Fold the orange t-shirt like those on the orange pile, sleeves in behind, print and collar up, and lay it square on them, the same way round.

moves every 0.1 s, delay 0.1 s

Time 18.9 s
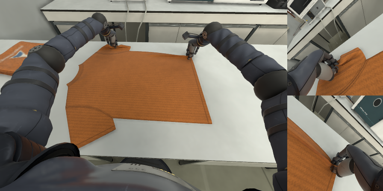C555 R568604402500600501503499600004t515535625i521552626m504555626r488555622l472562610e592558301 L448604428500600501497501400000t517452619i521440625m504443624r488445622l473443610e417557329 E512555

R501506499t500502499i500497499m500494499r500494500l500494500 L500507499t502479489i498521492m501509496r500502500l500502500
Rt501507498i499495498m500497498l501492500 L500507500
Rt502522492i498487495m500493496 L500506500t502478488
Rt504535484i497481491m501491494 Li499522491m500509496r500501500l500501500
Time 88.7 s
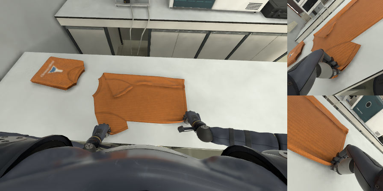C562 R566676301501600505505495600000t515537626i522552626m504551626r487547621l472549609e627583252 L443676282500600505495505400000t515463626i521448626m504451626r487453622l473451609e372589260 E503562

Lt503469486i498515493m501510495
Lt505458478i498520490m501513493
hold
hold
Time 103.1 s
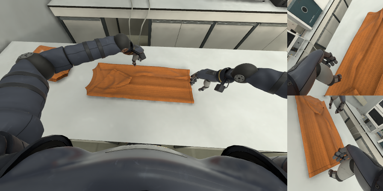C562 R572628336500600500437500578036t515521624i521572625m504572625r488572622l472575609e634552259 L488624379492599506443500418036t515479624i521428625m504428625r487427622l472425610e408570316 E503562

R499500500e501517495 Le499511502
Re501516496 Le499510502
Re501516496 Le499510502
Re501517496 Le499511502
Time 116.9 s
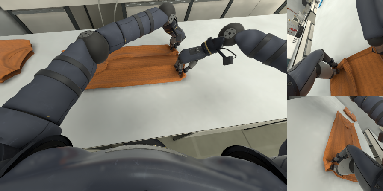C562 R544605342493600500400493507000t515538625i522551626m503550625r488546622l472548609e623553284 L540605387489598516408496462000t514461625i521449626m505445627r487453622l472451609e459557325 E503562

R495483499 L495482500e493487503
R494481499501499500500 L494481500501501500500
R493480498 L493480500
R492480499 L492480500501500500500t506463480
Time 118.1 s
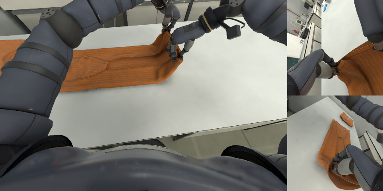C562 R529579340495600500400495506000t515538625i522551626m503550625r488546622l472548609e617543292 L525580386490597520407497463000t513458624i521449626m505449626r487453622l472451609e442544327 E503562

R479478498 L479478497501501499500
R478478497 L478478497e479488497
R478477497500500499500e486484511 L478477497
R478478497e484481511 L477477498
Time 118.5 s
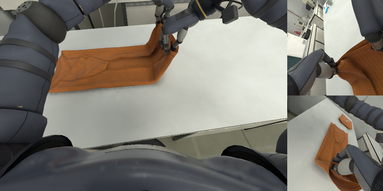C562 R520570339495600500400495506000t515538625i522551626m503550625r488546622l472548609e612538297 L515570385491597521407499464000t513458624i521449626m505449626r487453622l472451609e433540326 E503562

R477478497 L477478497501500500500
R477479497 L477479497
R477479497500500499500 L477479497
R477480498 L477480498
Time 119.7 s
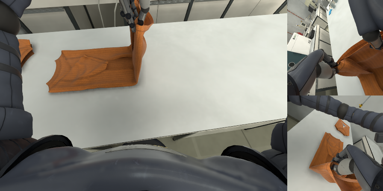C562 R490545336499600500400499507000t515538625i522551626m503550625r488546622l472548609e587519308 L486545382492597523406500465000t513458624i521449626m505449626r487453622l472451609e412531320 E503562

R479488498 L479488498e485495492
R480489497 L480489498
R481489497 L481489498
R483491498501500499500 L483490498
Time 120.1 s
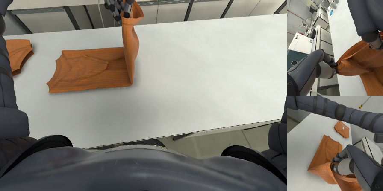C562 R481540335499600500400499507000t515538625i522551626m503550625r488546622l472548609e578515310 L477541381492597524406501465000t513458624i521449626m505449626r487453622l472451609e406530317 E503562

R484492498 L484492498500501500500
R485493498 L485493498
R487493498e487492499 L487494498
R493496499 L492496499
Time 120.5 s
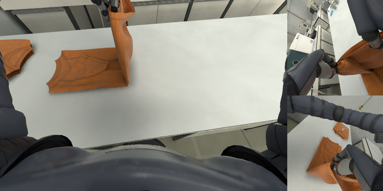C562 R474537334501600500400501507000t515538625i522551626m503550625r488546622l472548609e571512311 L470537380493597524406502466000t513458624i521449626m505449626r487453622l472451609e402529315 E503562

R498499500500500500500
hold
R501500500
L501500500501500500500
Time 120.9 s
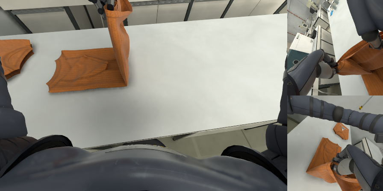C562 R473536334501600500400501507000t515538625i522551626m503550625r488546622l472548609e569510311 L468536380493597524406501466000t513458624i521449626m505449626r487453622l472451609e401529314 E503562

L500500499
R500499499
hold
hold
hold
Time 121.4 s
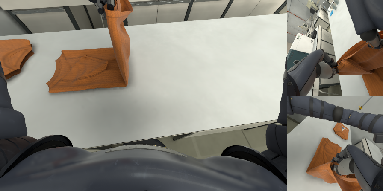C562 R473536334501600500400501507000t515538625i522551626m503550625r488546622l472548609e569510311 L468536380493597525406502466000t513458624i521449626m505449626r487453622l472451609e401529314 E503562

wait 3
R501500499 L502500500
R502500500 B500500502
L503500500 B500500505
R502500500 L503499500 B500500508
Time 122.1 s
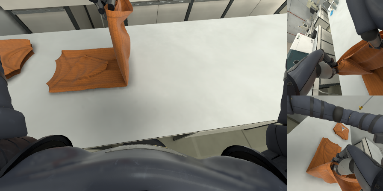C562 R474536334501600500400501507000t515538625i522551626m503550625r488546622l472548609e569510311 L469537380493597525406502466000t513458624i521449626m505449626r487453622l472451609e401529314 E503562

R502500500500501500500 L503499501500501500500 B500500509
R504499500500502500500 L505500501 B500500511
R507499501500502500500 L509500501500502500500 B500500513
R509500501500502500500 L512500501500502500500 B500500515
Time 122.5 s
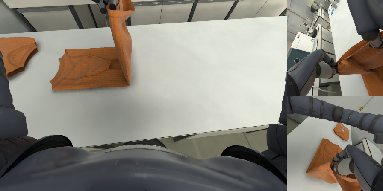C562 R475536334500600500400500508000t515538625i522551626m503550625r488546622l472548609e571510310 L471537381493597525406502467000t513458624i521449626m505449626r487453622l472451609e403529315 E503562

R509500502500502500500 L514500502500502500500 B500500516
R510500502500503500500 L515500502500503500500 B500500517
R512500502500503500500 L516499502500504500500 B500500519
R513500501500503500500 L518499502500503500500 B500500520
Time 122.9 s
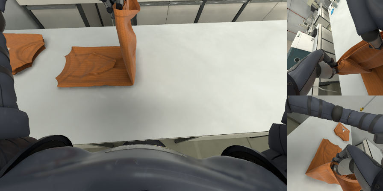C562 R479536335500600500401500512000t515538625i522551626m503550625r488546622l472548609e575511309 L477537381494597525404501471000t513458624i521449626m505449626r487453622l472451609e408529317 E503562

R514499501500503500500 L520499501500503500500 B500500522
R515499501500504499500 L521500501501504500500e514495505 B500500522
R516499502500504499500 L522500501501504500500 B500500523
R516500501500504500500 L523500501500504500500 B500500523
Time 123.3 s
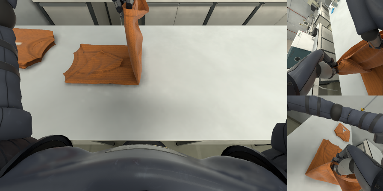C562 R485536336501600500401501517000t515538625i522551626m503550625r488546622l472548609e580511308 L485537382495597525403501476000t513458624i521449626m505449626r487453622l472451609e413528319 E503562

R517500501499505500500e516499492 L524499501500504499500 B500500524
R518500501499505500500e516498491 L525499501500504499500 B500500524
R518499500500504500500 L525500500500505500500 B500500525
R518500500500504500500 L525500499501505500500 B500500524
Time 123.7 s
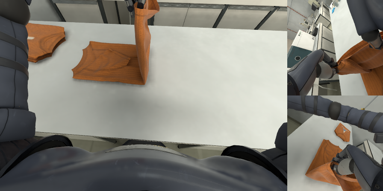C562 R493536336501600500403501524000t515538625i522551626m503550625r488546622l472548609e587510304 L497536383497597525402502483000t513458624i521449626m505449626r487453622l472451609e422526322 E503562

R518500500500505500500 L525500499501505500500 B500500524
R518500500500505500500 L526500499500504500500 B500500523
R518499499500504500500 L526499498500504500500 B500500522
R518499499500504500500 L525499498500504500500 B500500521
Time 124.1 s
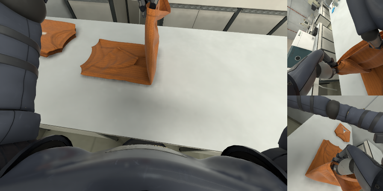C562 R501536336500600500405500531000t515538625i522551626m503550625r488546622l472548609e594511301 L508537382499597526401502490000t513458624i521449626m505449626r487453622l472451609e432526324 E503562

R517499499500505500500 L524499497500505500500 B500500521
R516500498500504499500e513498490 L522500497500505500500e518495499 B500500520
R515500498500504499500 L521500497501504500500 B500500518
R514499498500504500500 L520500497501503500500 B500500516
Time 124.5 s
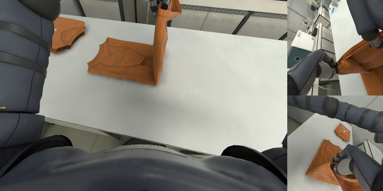C562 R508536336501600500407501537000t515538625i522551626m503550625r488546622l472548609e599512297 L518537381501597526400501496000t513458624i521449626m505449626r487453622l472451609e441524324 E503562

R514500498500503500500 L520500496500503500500 B500500514
R513500498500503500500 L518500497500503500500 B500500513
R511500498500503500500 L516500497500503500500 B500500511
R509500498500503500500 L513499497500503500500 B500500509
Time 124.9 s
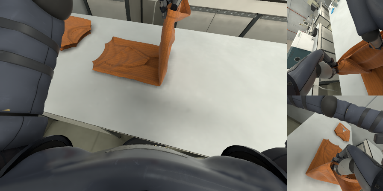C562 R514536335501600500409501541000t515538625i522551626m503550625r488546622l472548609e604513294 L526537380502597526400501501000t513458624i521449626m505449626r487453622l472451609e448523323 E503562

R508499499 L511499497 B500500507
R507499499500502500500 L510500497500502499500 B500500506
R506500499 L508500498
R504500499500501500500 L506500499500501500500
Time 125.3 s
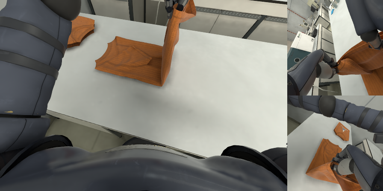C562 R517536335500600500410501544000t515538625i522551626m503550625r488546622l472548609e606514293 L530537379503597526400502504000t513458624i521449626m505449626r487453622l472451609e453523323 E503562

R504500499500501500500 L505499499
R503500499 L504499498500501500500
hold
L500500500
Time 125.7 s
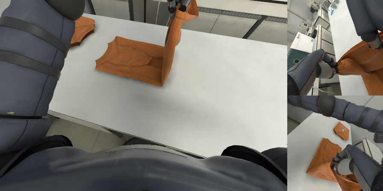C562 R519536334500600500411500545000t515538625i522551626m503550625r488546622l472548609e608514292 L533537378503597526400502506000t513458624i521449626m505449626r487453622l472451609e455523322 E503562

hold
L500500500
hold
hold
R500499499
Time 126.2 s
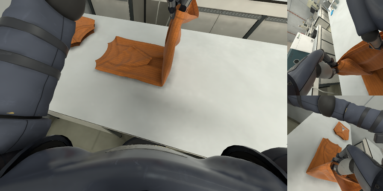C562 R519536334500600500411501545000t515538625i522551626m503550625r488546622l472548609e608514292 L533537379503597525400502506000t513458624i521449626m505449626r487453622l472451609e456523322 E503562

R500500500
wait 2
R494501501 L494501502
R488503503 L488503504
R484505505 L483504506e485502502
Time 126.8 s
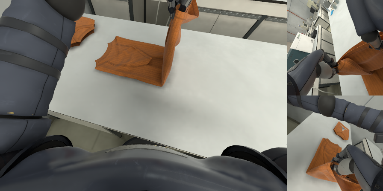C562 R519536334500600500411500545000t515538625i522551626m503550625r488546622l472548609e607514292 L533537379503597526400502506000t513458624i521449626m505449626r487453622l472451609e455523322 E503562

R482505505500500499500 L482505507500501499500
R482506505500499499500 L482506507
R481507505 L481507506500501500500
R480508506 L480508507501501500500
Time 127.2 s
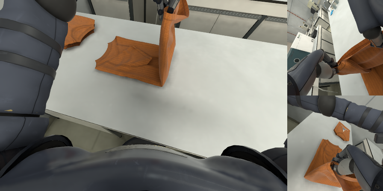C562 R511539337501600500411501545000t515538625i522551626m503550625r488546622l472548609e602513296 L525539382504597526400503507000t513458624i521449626m505449626r487453622l472451609e449525324 E503562

R479508506 L479508507
R478509506500500499500e482496510 L477509508500501499500
R477510506e481496510 L477510508
R477511507500499500500e481499511 L477511508500501500500
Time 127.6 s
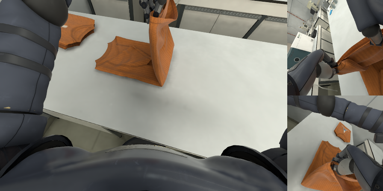C562 R502542339502600499410502544000t515538625i522551626m503550625r488546622l472548609e595512301 L516543385505596526400503508000t513458624i521449626m505449626r487453622l472451609e441528325 E503562

R477512507500499500500e481502512 L477512508501501500500
R477514507500499499500e479502512 L476513508501501499500
R477515507e479502511 L476514508
R476515507500500499500e478502510 L476516508500501499500
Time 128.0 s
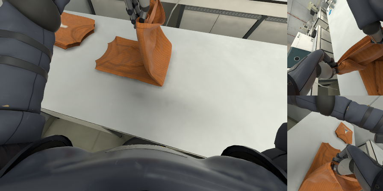C562 R492548342503600499410503543000t515538625i522551626m503550625r488546622l472548609e586513306 L506548388506596527401504510000t513458624i521449626m505449626r487453622l472451609e433533325 E503562

R477516507499500499500e477503510 L477517507500501499500
R477519507499499499500 L477519507500501499500
R477520507 L477519507500501499500
R477520507500499499500 L477521507500501499500
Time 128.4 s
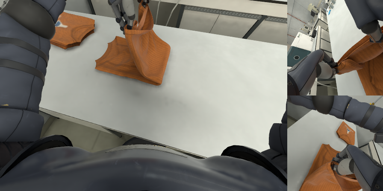C562 R482555346505600497410506542000t515538625i522551626m503550625r488546622l472548609e576514311 L496555392508596527401505511000t513458624i521449626m505449626r487453622l472451609e426538325 E503562

R478521507 L477521507500501498500
R478522507500500499500 L478521507e486511497
R479522507500500499500 L479522507501501499500
R479520506500499499500 L479522506501501499500
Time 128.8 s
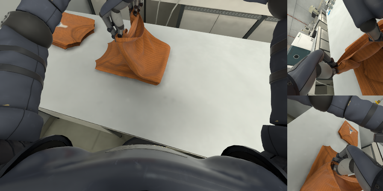C562 R472565349507600497409507542000t515538625i522551626m503550625r488546622l472548609e567519315 L486565395511596527401508512000t513458624i521449626m505449626r487453622l472451609e420545324 E503562

R480521506500499499500 L480521506500501498500
R481520506500499499500 L481520506500501498500
R482521505499499498500 L482521506
R483520505 L483521505501501498500
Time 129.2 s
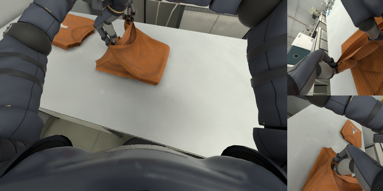C562 R464573351508600496409509540000t515538625i522551626m503550625r488546622l472548609e557524318 L479573397513595528401510514000t513458624i521450626m505449626r487453622l472451609e416551323 E503562

R484520505500499499500 L483520505
R484520505500499499500e481521503 L484519505500501498500
R485519504500499499500e481524503 L485518504
R486517504500500498500e481523502 L486518504500501499500e497506498
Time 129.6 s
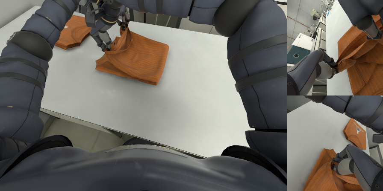C562 R456583354511599495409512539000t515538625i522551626m503550625r488546622l472548609e548531319 L470583400517595528402513516000t513458624i521450626m505449626r487453622l472451609e414555322 E503562

R487515504500500498500e481516500 L486516504501501498500e497505499
R487515503499499498500 L487515504501501497500e498506498
R488514504499498497500 L488514504500502497500
R489512504499498497500 L490513503500502497500
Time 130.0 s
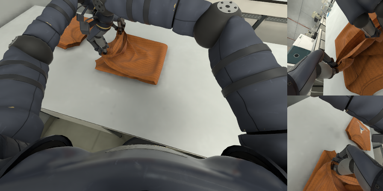C562 R450590355514599494409515538000t515538625i522551626m503550625r488546622l472548609e539538319 L464590402520594529403515517000t513458624i521450626m505449626r487453622l472451609e413558321 E503562

R491511503499498498500 L492511502500502497500
R495506501500499499500 L494506501
R498501500
hold
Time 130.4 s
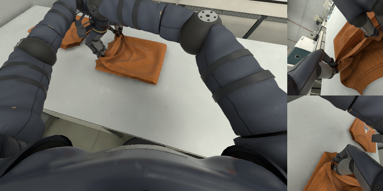C562 R447594356518598493408519535000t515538625i522551626m503550625r488546622l472548609e532541317 L461594403524593528404519520000t513458624i521450626m505449626r487453622l472451609e414560321 E503562

hold
hold
R500500500
R500500500
hold
